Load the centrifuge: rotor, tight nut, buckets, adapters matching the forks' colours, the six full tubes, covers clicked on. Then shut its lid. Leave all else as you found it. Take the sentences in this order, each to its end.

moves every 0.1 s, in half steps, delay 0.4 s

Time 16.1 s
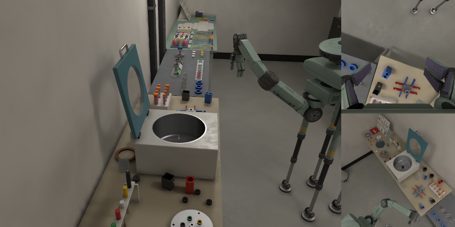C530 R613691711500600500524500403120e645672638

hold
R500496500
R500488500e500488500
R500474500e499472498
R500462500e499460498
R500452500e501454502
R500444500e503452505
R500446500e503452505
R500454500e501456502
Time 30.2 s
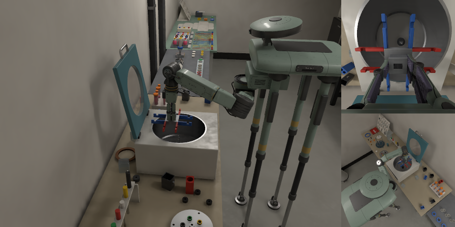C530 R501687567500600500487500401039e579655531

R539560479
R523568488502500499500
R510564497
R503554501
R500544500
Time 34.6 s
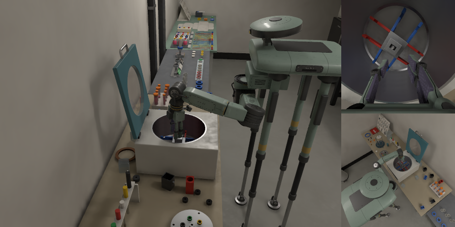C530 R505706553495600504552506415049e593664526

R490488483504462502500
R490486483505462501500
R490486483504460500500
R489488481504460500500
R489488481505462501500e500484504
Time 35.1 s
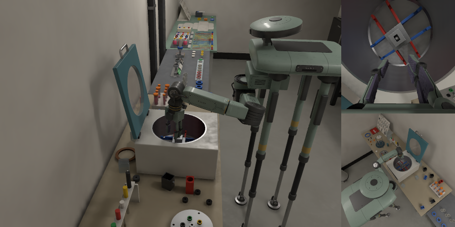C530 R502703548493600506579510439049e593661526

R490488483507462500500
R491488482506460499500
R490488483506462499500
R489488481505462501500
R489486481507460500500
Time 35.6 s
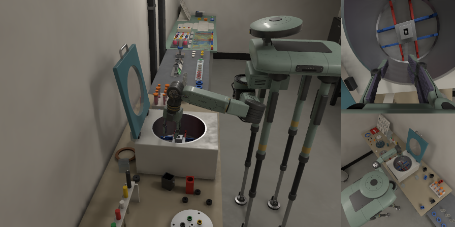C530 R499699544490599508595512471049e593658527

R490488483506462499500
R488488484506462499500
R490488483506462499500
R489488481509460499500
R489490481509460499500
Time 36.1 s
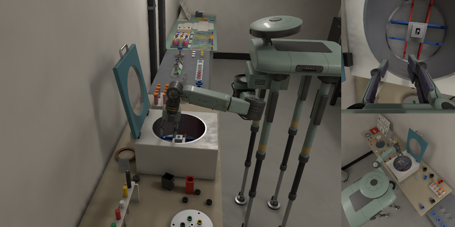C530 R496696539487599510599512508049e592655528

R489494481508462498500
R489496481508462498500
R489500481508460498500
R489504481508462498500
R489504481508462498500
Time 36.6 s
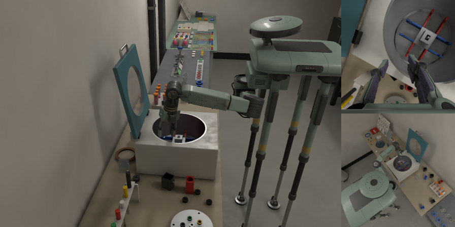C530 R493693534485598512590509542049e590653529

R489506481509462499500
R488506479509462499500
R488506479510462497500
R486504480510462497500
R489504481510462497500
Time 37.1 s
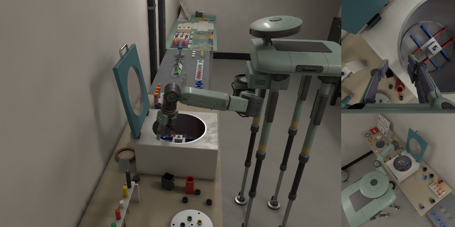C530 R490693529483597514570502571049e589653530

R490504480510462497500
R489504481510462497500
R486506480510460497500
R488506479510460497500
R489504481510462497500
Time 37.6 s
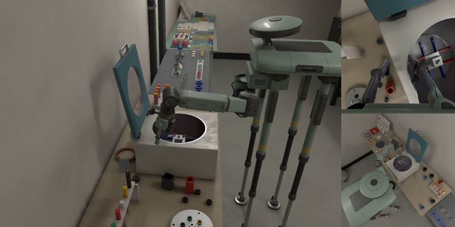C530 R487695524480597516541493591049e586653530

R489504481510462497500e491494505
R488506479511462496500
R488504479512462497500
R488504479512462497500
R489506481511462496500
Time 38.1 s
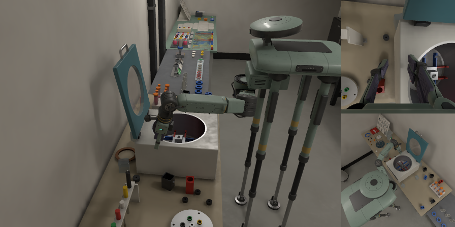C530 R484696519477596518507483598049e584653531

R489508481511462496500
R490510483511464496500
R490510483511464496500
R490514483513462495500
R490518483513462495500
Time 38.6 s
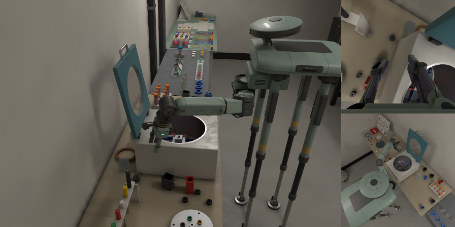C530 R481697514475595520472473592049e580654531

R491520485513464495500
R492520486513464495500
R491520485513462495500
R492518486511466496500
R495512491507478496500
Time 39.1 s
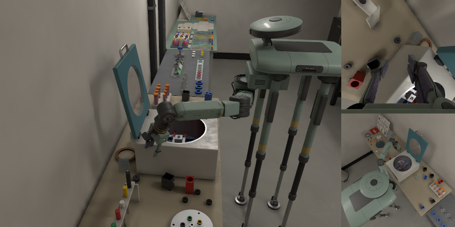C530 R478701509472594522443466574049e577656532

hold
hold
hold
R496508493506484499500
R493516488511470496500
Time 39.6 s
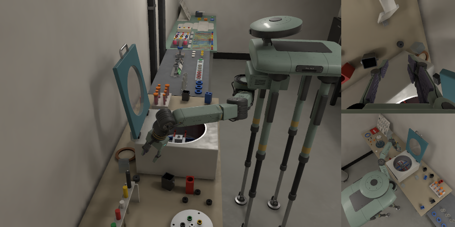C530 R476705506470593523424463553049e575658532

R491522485515464494500
R491520485515464494500
R491520485515464494500
R490520487515464494500
R490520492515462494500
